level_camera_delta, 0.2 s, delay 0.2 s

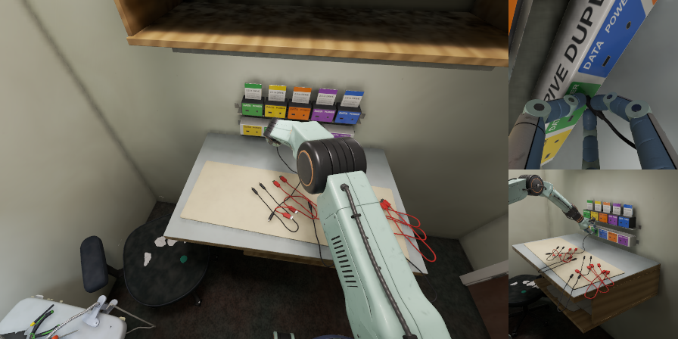R 109 644 742, 12 70 70, -10 71 -70, 10, tips 0 -19 146, 9 0 143, -11 1 144. Base. Head 8 50. Camera 1555, 0 76 64, 100 0 0

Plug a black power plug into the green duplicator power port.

R503500505501501500498t500500500i481496488m520495488 B500500500
